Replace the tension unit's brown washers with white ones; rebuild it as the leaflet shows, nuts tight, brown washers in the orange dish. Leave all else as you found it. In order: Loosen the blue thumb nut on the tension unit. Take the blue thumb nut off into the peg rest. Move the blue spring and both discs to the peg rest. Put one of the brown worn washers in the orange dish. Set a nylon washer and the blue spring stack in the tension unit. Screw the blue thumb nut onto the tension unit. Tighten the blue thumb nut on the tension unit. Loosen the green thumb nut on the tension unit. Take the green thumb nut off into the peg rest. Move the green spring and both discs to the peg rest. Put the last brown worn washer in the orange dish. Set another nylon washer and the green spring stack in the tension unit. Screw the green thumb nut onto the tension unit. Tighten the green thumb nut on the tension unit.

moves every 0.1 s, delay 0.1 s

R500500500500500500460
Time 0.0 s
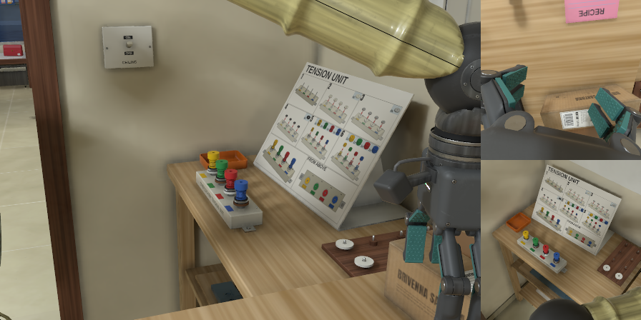C519 R547577373500600500506500600112e436480398

R498500506500505500460
R494500514500512500460
R490499526499518500460
R485499537499521500466
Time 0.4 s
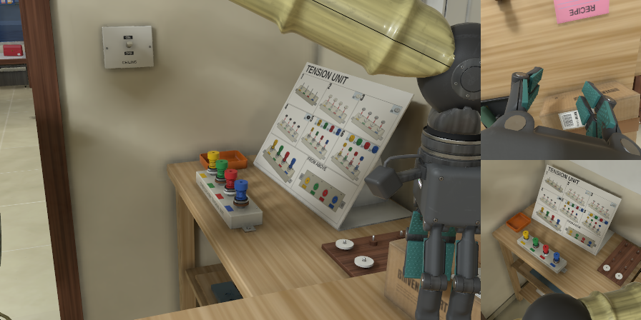C519 R544577381500600500526500597072e435478404

R482498544500523500500
R480499548500523500500
R479500550500523501500
R479500551500523501500
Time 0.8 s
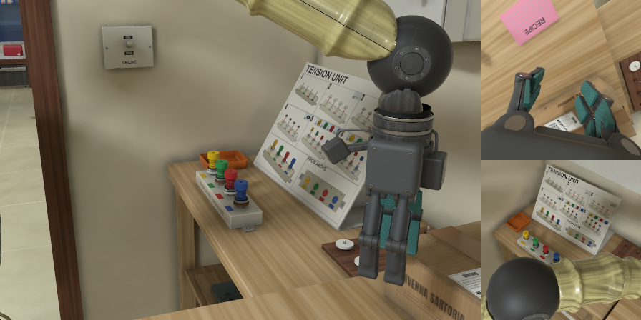C519 R537577399500600500554500584046e429471423

R480499551500524500500
R479500550500524500500
R479500550501523501500e482493538
R480500551501523501500e481490520
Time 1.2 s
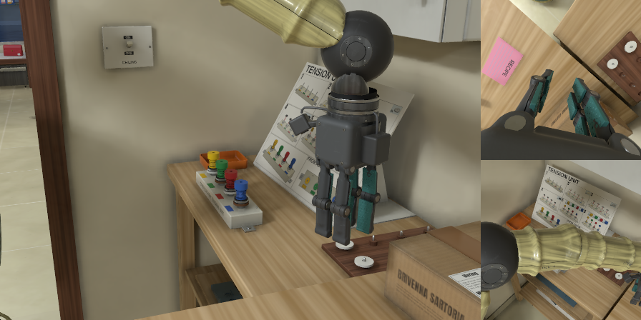C519 R528577421500600500581500559039e421468444

R480499550500523500500e480488508
R480499550500523500500e481488505
R479499551501523500500e483490504
R480500551501523500500e484491503
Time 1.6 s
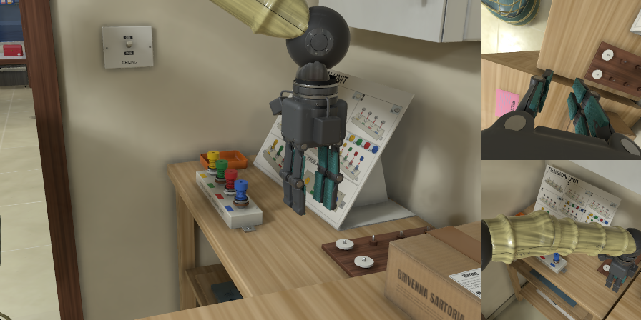C519 R518577446500600499597500523039e413463448

R480500551501524500500e486492503
R480499550501524500500e488493503
R480499550501523500500e489494503
R479500550501523500500e491496503
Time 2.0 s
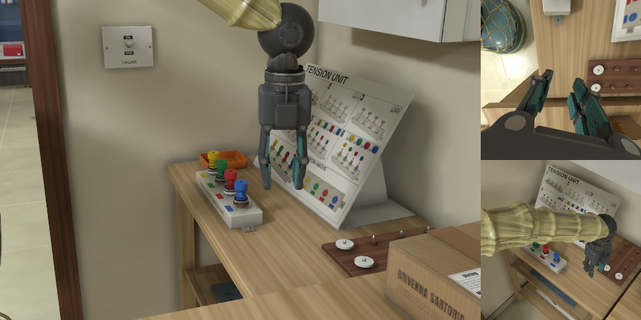C519 R510577466501600500600499492039e407460451

R480500550501523500500e493497503
R480499551501523500500e494498503
R480500549500524501500e497499503
R481502546500524501500e500501503
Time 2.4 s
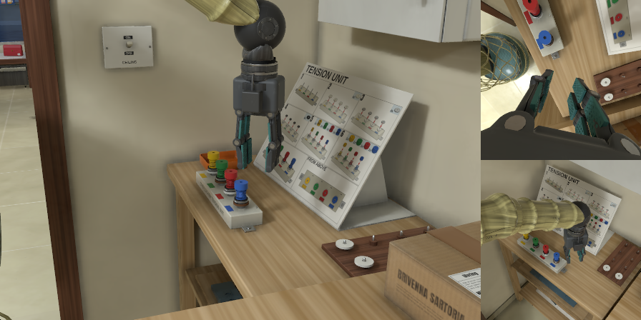C519 R501577488500600499590499457039e403459453

R485506540501522500500e503502501
R488511531501519500500e506504500
R492513519501513500500e509504497
R497514508501506500500e511504494
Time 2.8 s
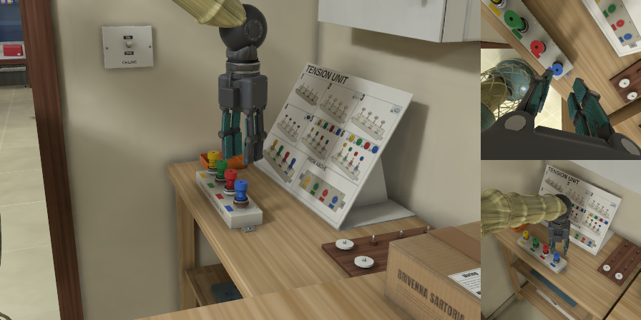C519 R496582501500600499575499434039e405460454

R499509502e509503493
R500504500
hold
hold
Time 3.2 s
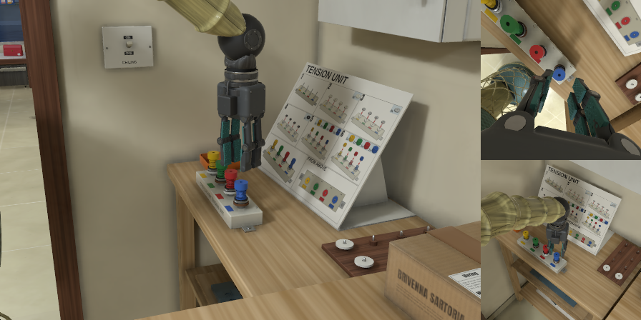C519 R496584502500600500574500433039e408461453

R500506502
R500513504
R501518506e512507500
R501518506e514507497
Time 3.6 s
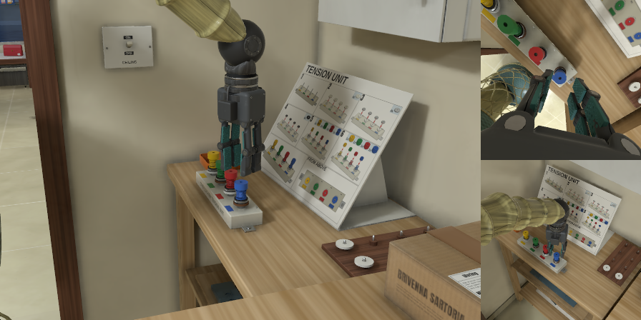C519 R496589504500600500574500433039e410463453

R500517503e514507495
R500515501e510506497
R499513501e507505500
R500510501
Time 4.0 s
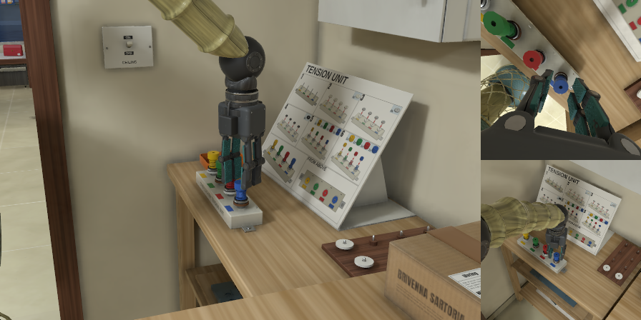C519 R496596505500600500574500433039e415466453

R500505500
hold
hold
R500499500500500500461
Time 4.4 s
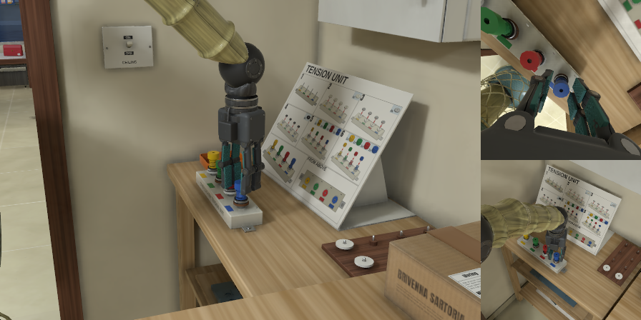C519 R496597504500600500574500433038e416466453

hold
hold
hold
R500500500500496500500
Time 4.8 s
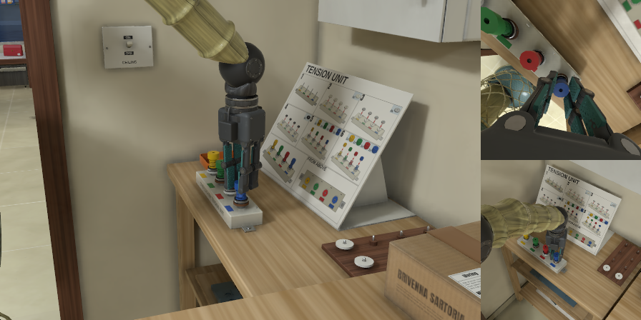C519 R496597504500600500574500433024e416466453

R500500500500477500500
R500499501500457500500e519505467
R500499501500447500500
R500499501501445501500e526511457
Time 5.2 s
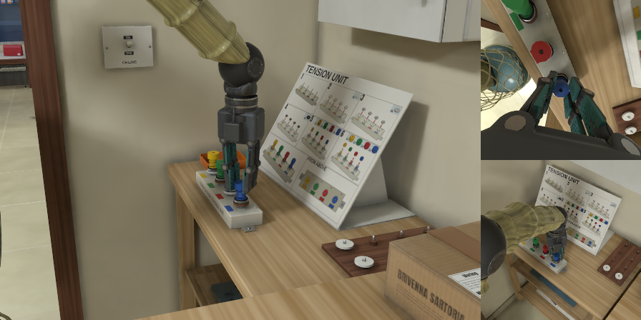C519 R496597504500600499598499481024e422468442

R500499501501445501500e527514457
R500499501501445501500e527517458
R500499501501445501500
R500498501501446501500e525523462
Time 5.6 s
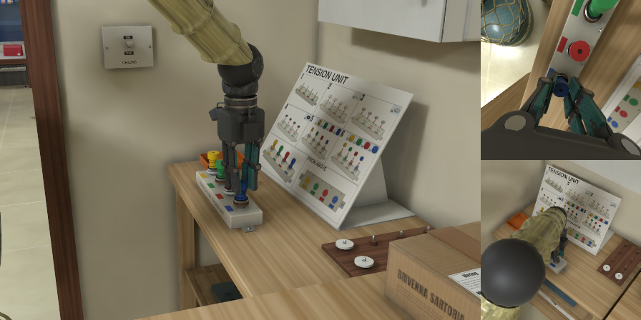C519 R496597504501600499580500560024e432474426

R500498501500445501500
R500498501500445501500e524526467
R501498501500445501500
R501498501500446501500e522527472
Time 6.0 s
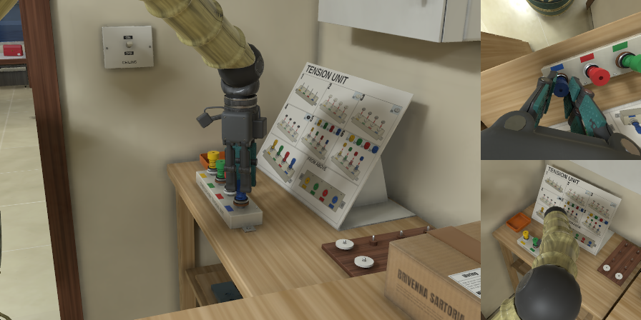C519 R496597504500600499509501600024e442484412

R501498501501446501500
R501498501501445501500e518528476
R501498501500445500500e517528479
R501497501501446500500
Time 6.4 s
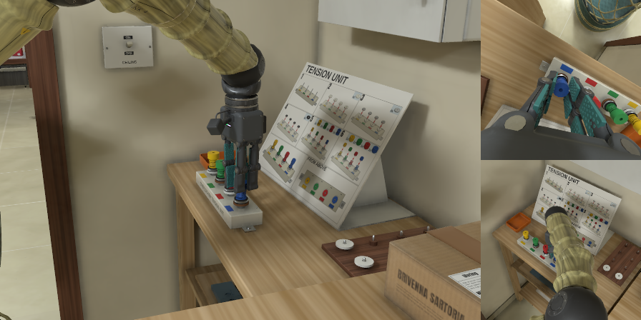C519 R496597504500600499426500567024e450496402

R501497501501446500500e514525483
R501497501500445500500e514527484
R501497501500445500500
R501497501501446500500e510523487
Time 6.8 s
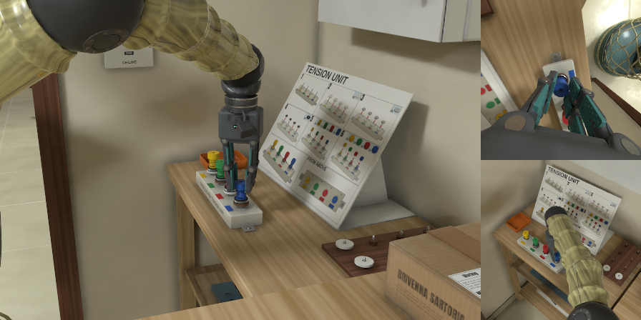C519 R496597504500600499400500501024e455507396

R501497501501447500500e510524489
R501497501500448500500e509522490
R501497501500448500500
R501497501500448500500e508520493
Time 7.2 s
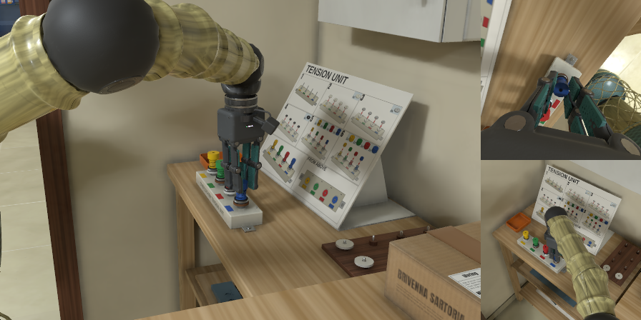C519 R496597504500600500429500429023e459516392

R501497501500447500500
R501497501500448500500e507519495
R501497501500448500500
R501497501500448500500e506518497
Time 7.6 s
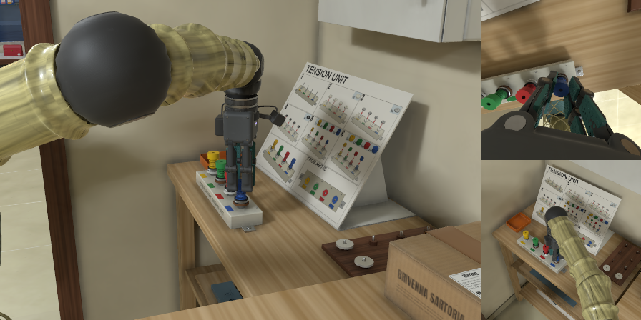C519 R496597504500600500511500401023e462524390

R501497501500448500500
R501497501500448500500e505516497
R501496501500448500500e505517498
R501496501500448500500e504515498
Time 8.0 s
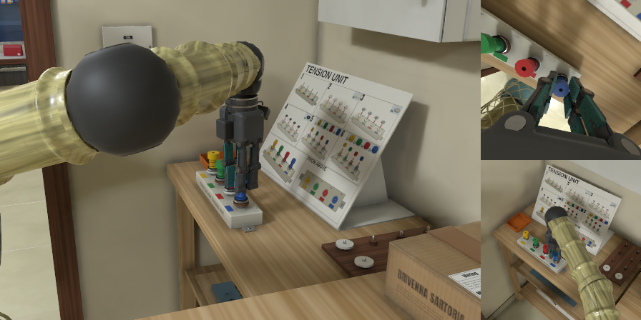C519 R496597504499600500578500438023e465532389

R501496501500458499500e503511499
R501496501500478499500e501503499
hold
hold
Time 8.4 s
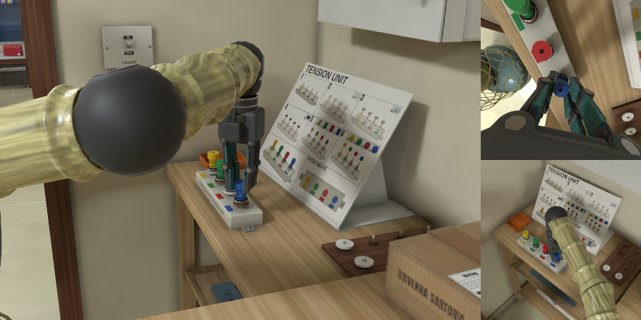C519 R496597504500600500593500463023e466535388

hold
R501497501500501500511
R501498501500505500500
R500499501500523499500e498494500
R499501501501542500500
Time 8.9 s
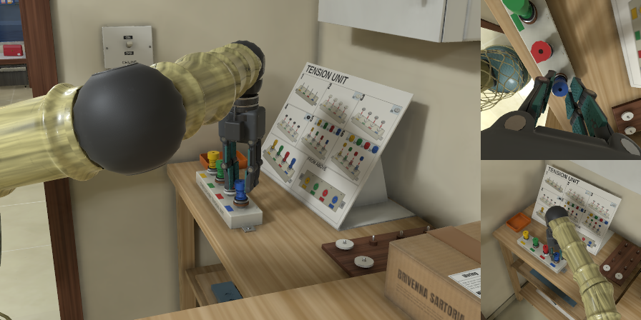C519 R496597504500600500590500456035e465534388

R499500501501550500500e495484501
R499499500500552500500e496486502
R499500500500552500500
R500499500500552500500e495484503
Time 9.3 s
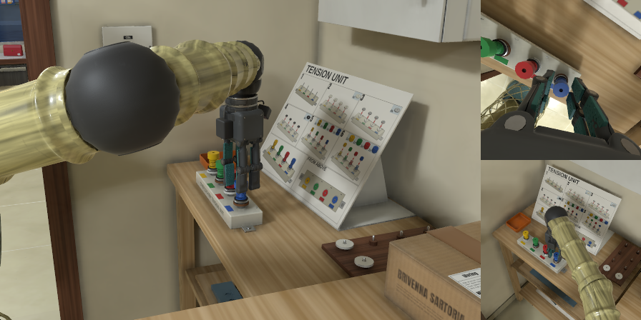C519 R496597504500600500535500407035e463527389

R500499500500552500500
R500499500501552500500e494482504
R500499501501552500500
R500500500500552500500e493482505
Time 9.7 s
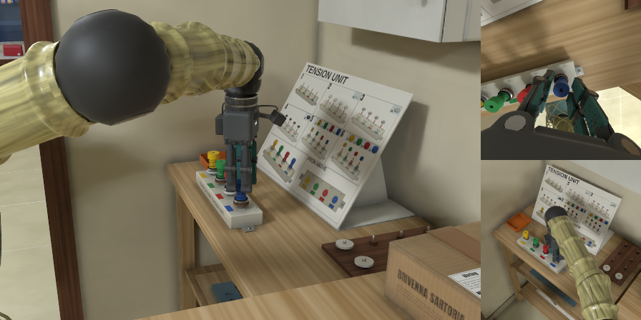C519 R496597504500600500450500413035e461519391

R499500500500552501500
R499500501501552501500e492482506
R500498500500552500500e492480507
R500499500500553500500
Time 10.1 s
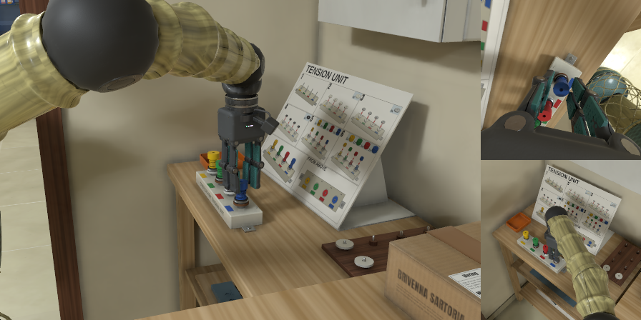C519 R496597504500600500403500475035e457511394

R500499501500555500500e489477510
R499500500500555500500
R500500500500554500500e488476512
R500499500500554500500
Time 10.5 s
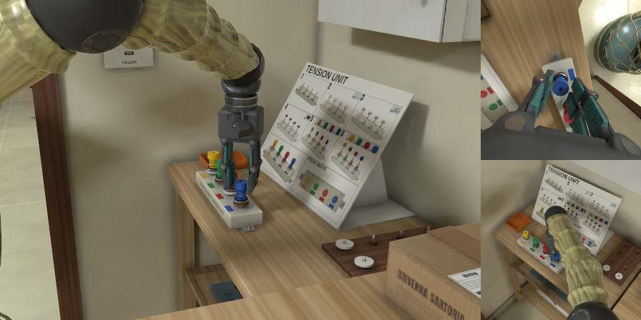C519 R496597504500600500411500546035e452500400

R500500500500554500500e486476516
R500499500500555500500
R499499500500555500500e484475519
R499499501500554500500
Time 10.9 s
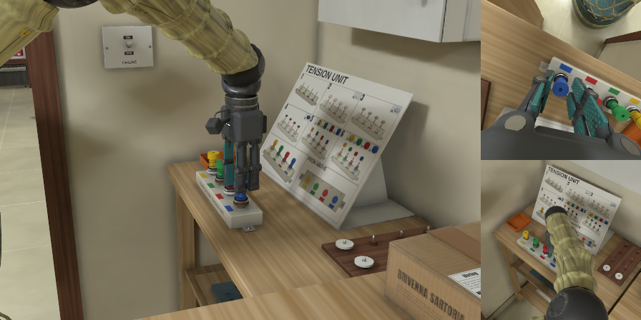C519 R496597504500600500474500597035e445489408

R500500501500554500500e482476523
R500500500500555500500
R499499500500555500500e478476527
R499499500500554500500
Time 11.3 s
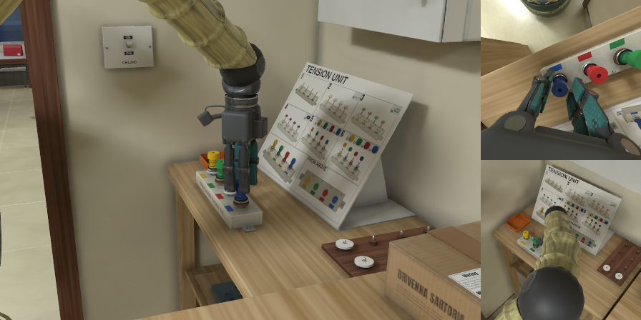C519 R496597504500600500554500584035e437479419

R500500500500554500500e478479532
R500500500500554500500
R500500500500554500500e476483535
R500499500500554499500e476486536
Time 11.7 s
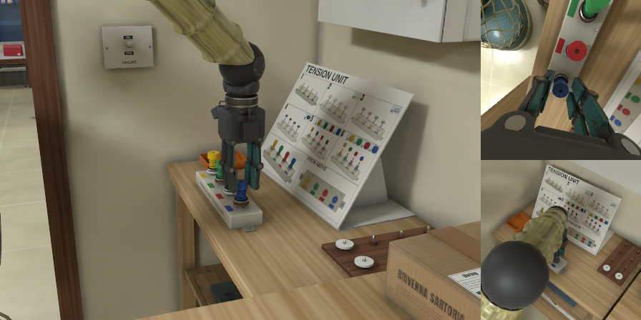C519 R496597505499600500598501518035e427470434

R500499500500555499500
R499500500500554500500e476490539
R500500500500544500465
R501500499500522500500
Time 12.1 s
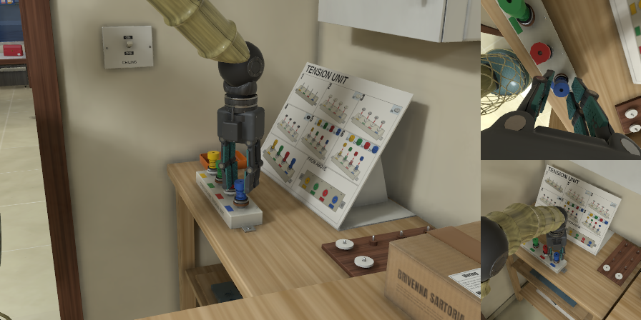C519 R496597505500600500581500441034e417466450

hold
R499500500500498500500
R499500501499487500500
R499500501499467500500e515505474
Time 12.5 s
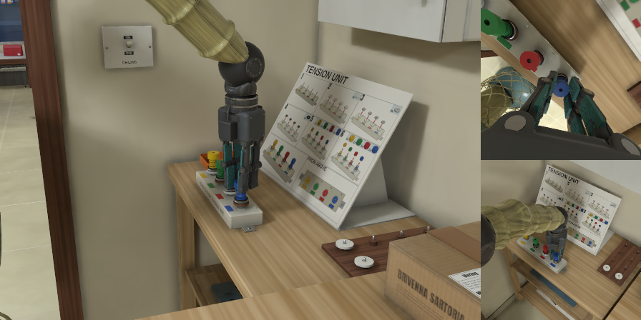C519 R496597504500600500575500434023e417466450

R499500501500451500500
R499500501501445501500
R499499501501444501500e527514457
R499499501501445501500
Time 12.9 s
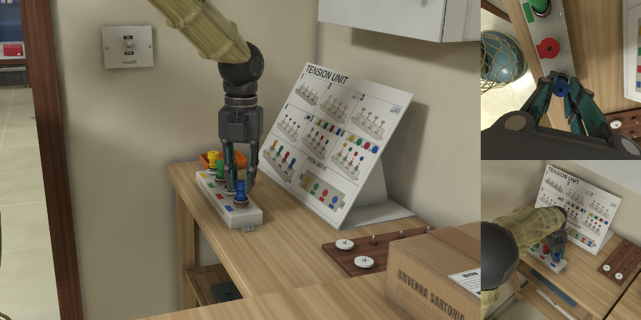C519 R496597504501600499600499500023e426470434

R499499501501445501500e527520459
R499499501500445501500
R500499501500444501500e526525463
R500499501500444501500
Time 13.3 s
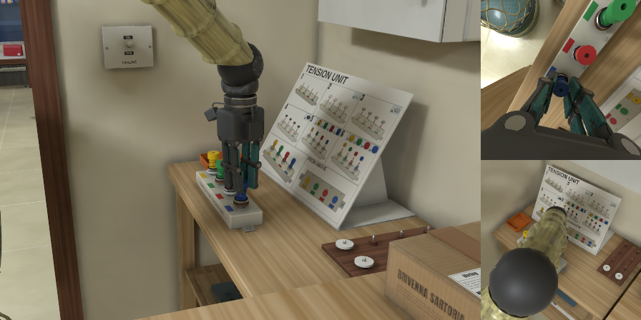C519 R496597504501600499568500574023e437478419

R500499501500445501500e524528469
R500499501500445501500
R500499501500445501500e521528474
R500499501500445501500
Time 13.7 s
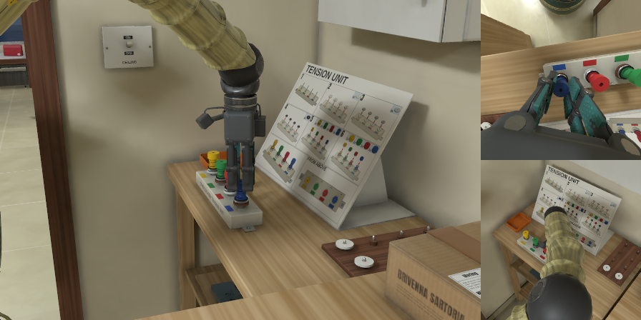C519 R496597504501600500491501600023e446490407

R500499501500445501500e518528479
R500499501500446500500
R500499501500446500500e515528483
R500499501500445500500
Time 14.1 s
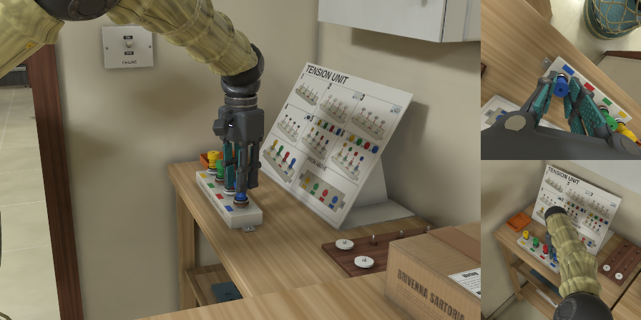C519 R496597504500600499421501561023e453501399

R500499501500445500500e513526487
R500499501500445500500
R500499501500446500500e511525490
R500499501500447500500
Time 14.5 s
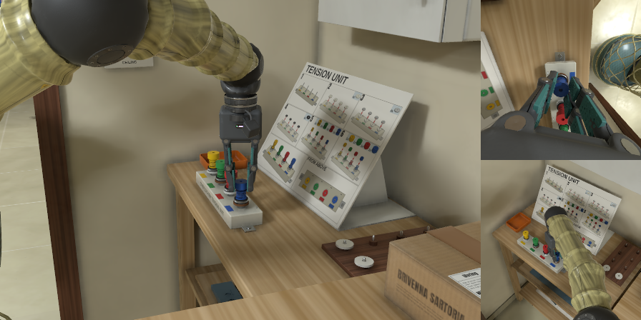C519 R496597504500600500404500473023e457511394

R500499501500447500500e510523494
R500499501500448500500
R500499501500448500500e508521495
R500499501500448500500
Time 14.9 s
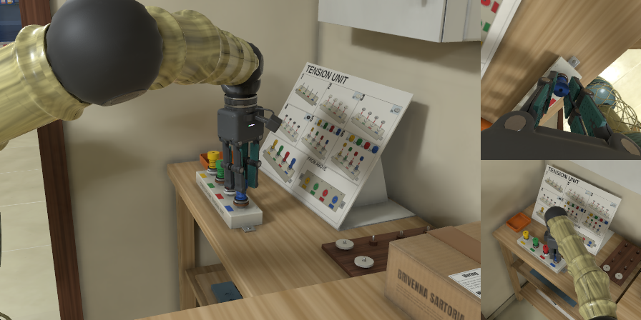C519 R496597504500600500444500417023e461520391

R500499501499448500500e507519497
R500499501499448500500
R501499501500448500500e506518497
R501499501500448500500e506519497
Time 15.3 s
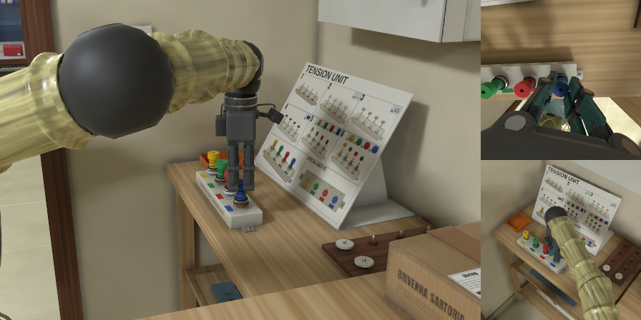C519 R496597504500600500519500402023e463528389

R501500501500448500500e505516498
R501500501500448500500e505516499
R501500501499450499500
R501500501500466499500e503510500
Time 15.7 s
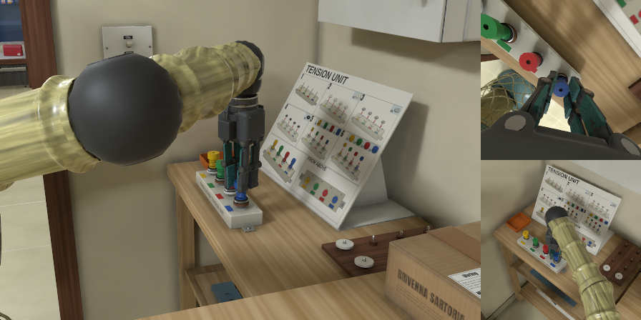C519 R496597504499600500583501444023e465534388

R501500501500486499500
hold
hold
R500500500500500500500
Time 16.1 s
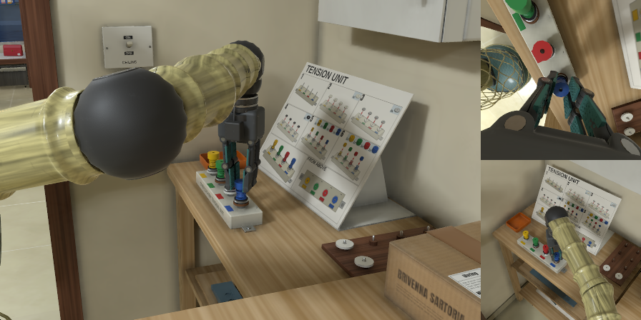C519 R496597504499600500593501463023e466536388

hold
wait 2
R500500501500501500511
R500500501500505500500
R500500501500523500500e498493501
